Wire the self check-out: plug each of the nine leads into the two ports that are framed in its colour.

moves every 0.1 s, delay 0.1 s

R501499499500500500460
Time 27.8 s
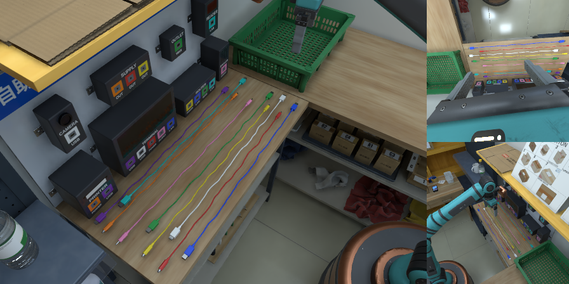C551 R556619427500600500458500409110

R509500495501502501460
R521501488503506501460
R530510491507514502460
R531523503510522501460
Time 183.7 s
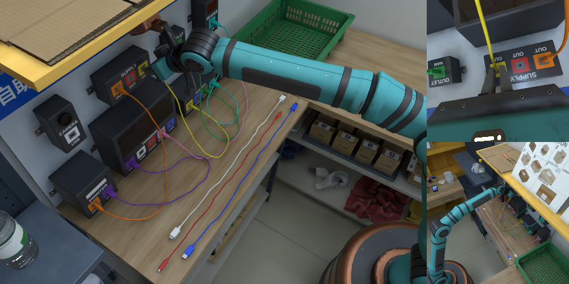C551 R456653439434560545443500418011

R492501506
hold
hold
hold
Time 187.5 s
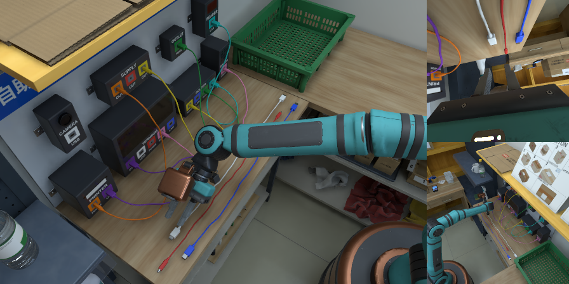C551 R475708349454559433583501444030

hold
hold
hold
hold
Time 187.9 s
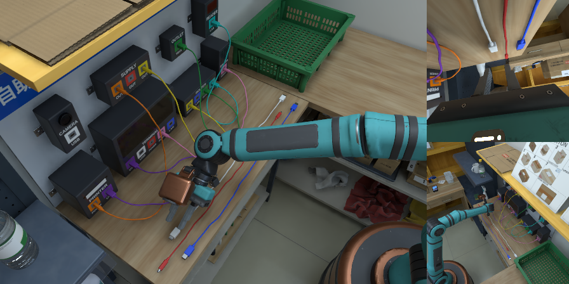C551 R475711349455559433583501444030

R500512500
R500524501500501499500
R501533501
R501531501
R501523500500500500500
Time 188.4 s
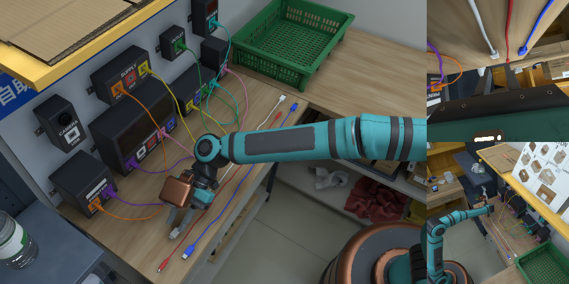C551 R475717349455559433583500444030

R501515500
R501508500
R501503500500500500470
hold
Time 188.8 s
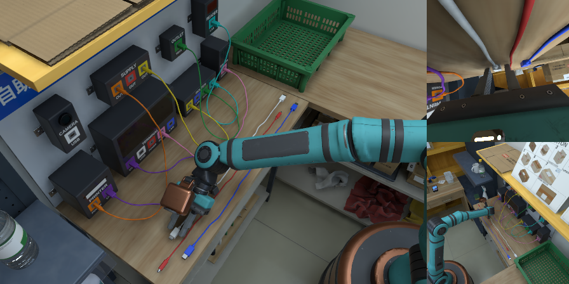C551 R475724349455559433583500444030

hold
hold
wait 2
R501482501
R502466503500502500500
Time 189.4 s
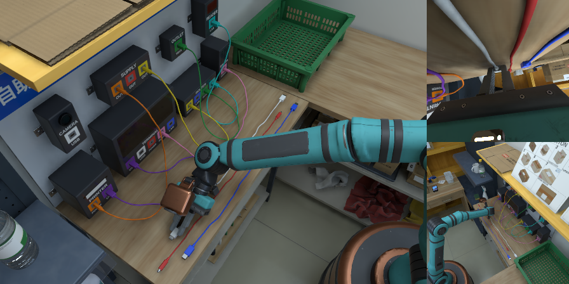C551 R475724349455559433583500444016

R504451509502510500500
R507447517505520499500
R511453527506529498500
R514460535506535498500
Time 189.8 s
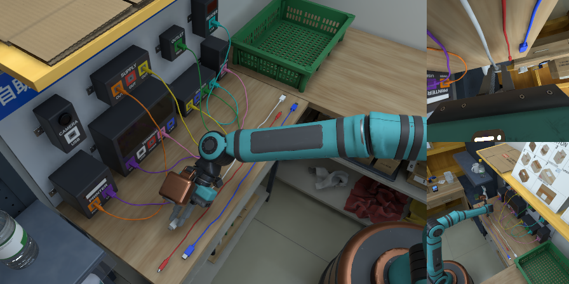C551 R476711352448561440576500435016

R517469542505538498500
R519476546504539498500
R521481548503540498500
R523486550502540499500
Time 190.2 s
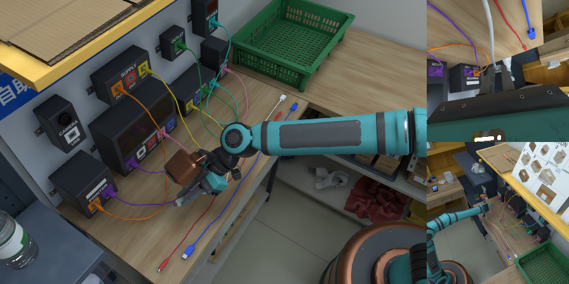C551 R481702364432565466546502411016

R522489552501540500500
R519491554501539501500
R514493552501536502500
R508495548501533502500
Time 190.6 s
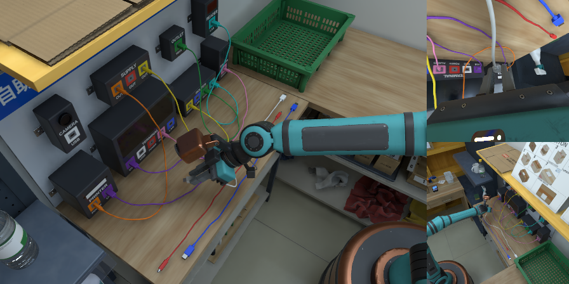C551 R487699379425566497506502400016

R503497543501529503500
R498498539501527503500
R493500535500524504500
R489501533500523504500
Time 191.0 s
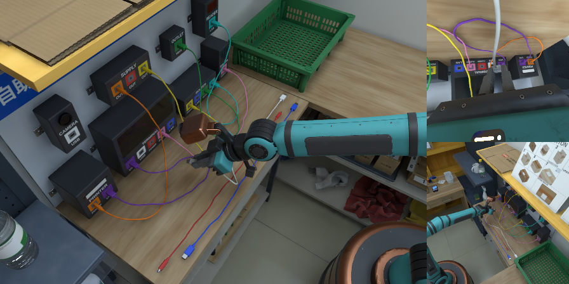C551 R488698392426564520475502403016

R485503530500522504500
R482504529501522505500
R471507531501519505500
R459510533501516504500
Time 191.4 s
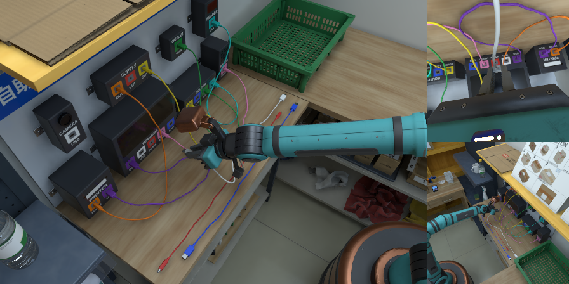C551 R483699402430562537454501411016

R442514530501510503500
R431517522
R436513505
R449508490
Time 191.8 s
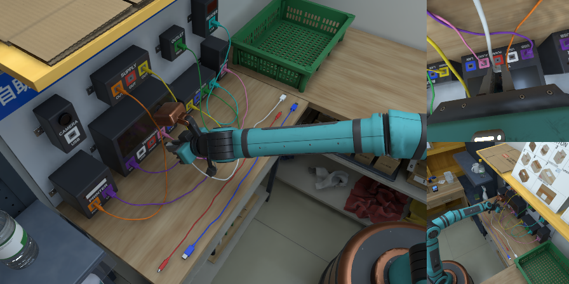C551 R466704410433559545444500417016

R469502483
R483499484
R492499490
hold
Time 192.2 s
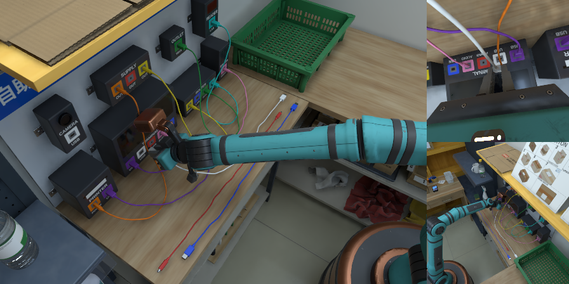C551 R455705406433559546444500417016

R499499498
hold
hold
hold
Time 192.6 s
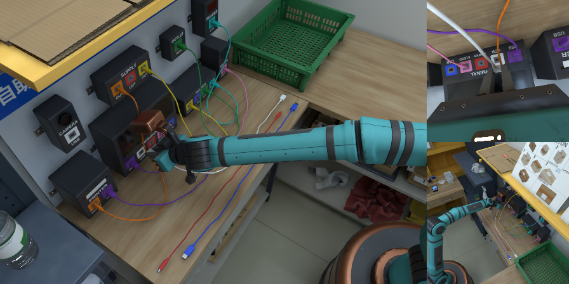C551 R455706405433559545444500417016

R504504511
R505509520
R504518523
R501523519
R495521507
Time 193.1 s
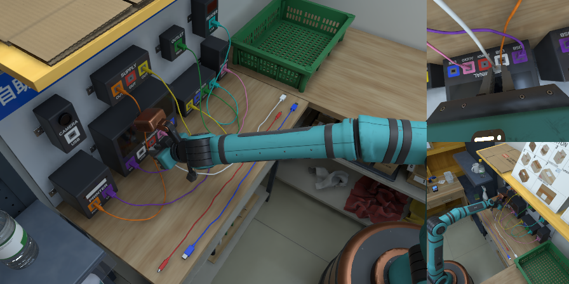C551 R455708410433559545444500417016

R489515497
R486507491
R487503488
R490500491
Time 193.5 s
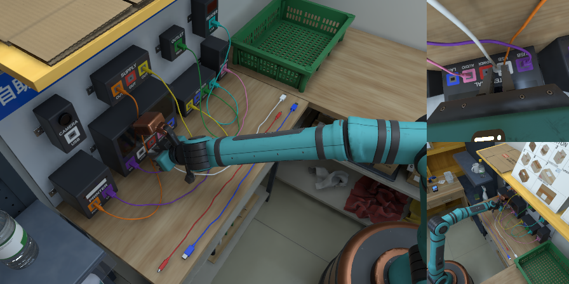C551 R453714411433559545444500417016

R493499496
R495498501
R496499503
R496498504
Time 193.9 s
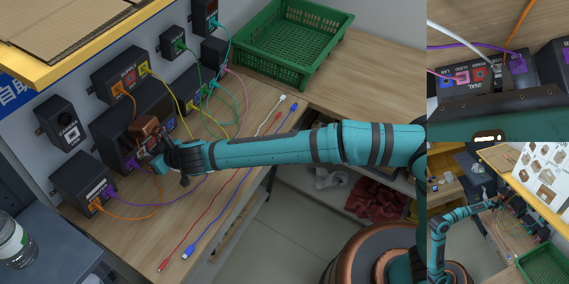C551 R450714409433559545444500417016

R496499504
R497499504
R496499503
R496499503
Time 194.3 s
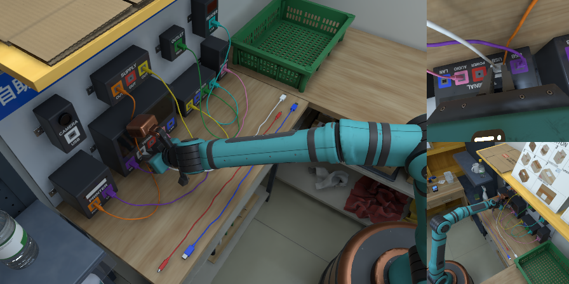C551 R449714409433559545444500417016

hold
hold
R496499502500500501500
R496499503
hold
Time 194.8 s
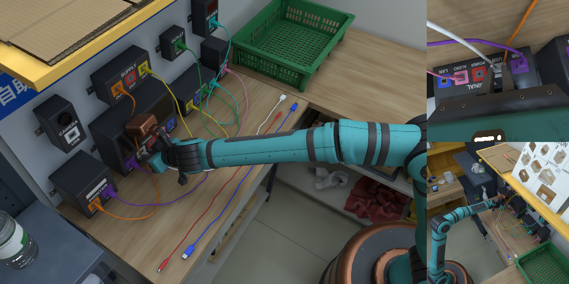C551 R448714410434559546444500417016

hold
hold
R495499503
R493499504
R492499506
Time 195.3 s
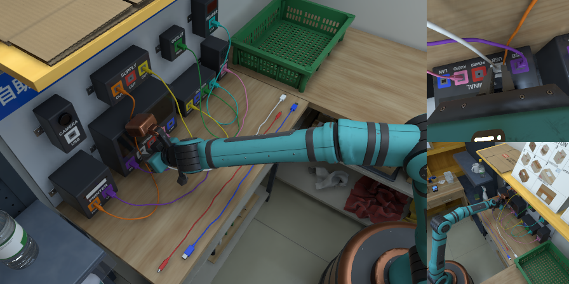C551 R448714410434559546443500418016

R491499506
R492499506
R494499504
hold
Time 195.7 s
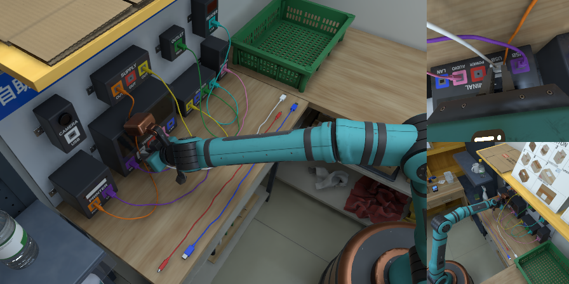C551 R447714411434560545443500418016

hold
R497499502
R500499500
R501498499
R501498499500500501514
hold
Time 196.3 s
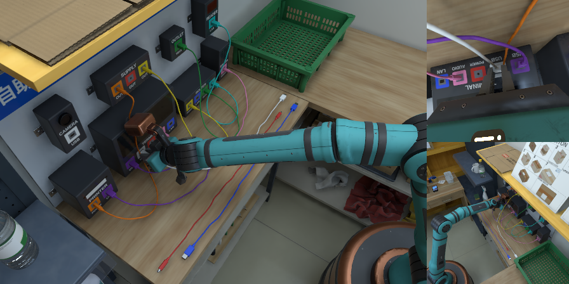C551 R447714411433559546443500418016

hold
R502498500
R503497500
R505494498
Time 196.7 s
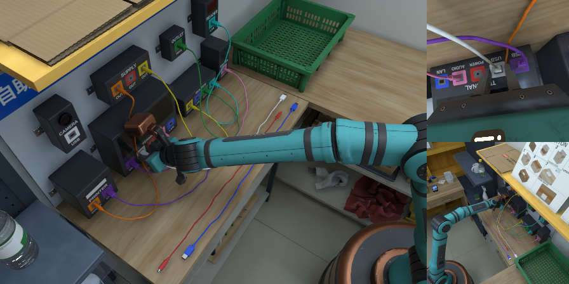C551 R447714411433559546443500418030

R509489495
R518483488
R529480481500498499500
R540477473500492498500
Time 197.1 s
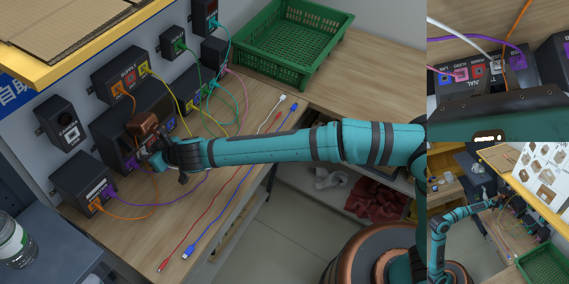C551 R450711409433559546443500418030

R546476467499486497495
R546476466499481496500
R543478467499479496500
R539480468499479497500
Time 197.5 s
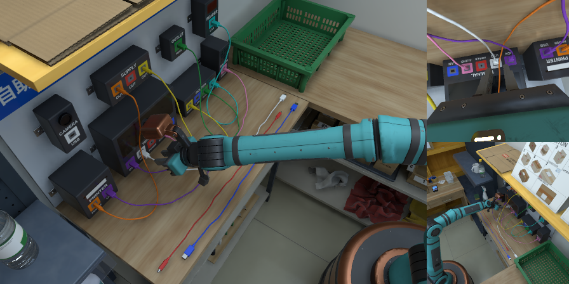C551 R463704399430561536455501411025

R536481468499479498500
R534481465499479498500
R532481461500478499500
R529482452500475499500
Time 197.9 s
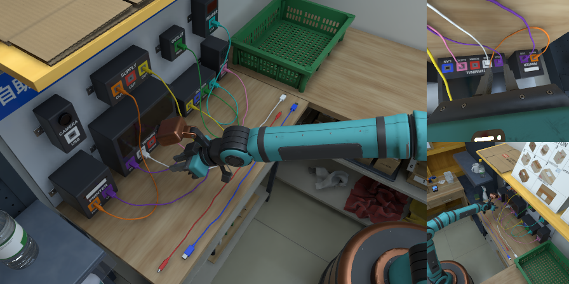C551 R474699389425563520476501403025

R527484443500471499500
R521486434500467500500
R516488426500464500500
R508492422499463501500
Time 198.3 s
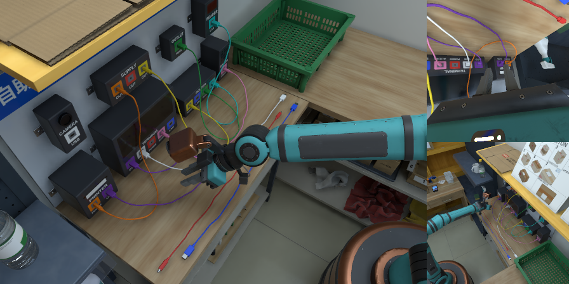C551 R482695372423564498505502400025

R503494421499462501500
R498497421499462502500
R496499421498461502500
R493504423498461503500
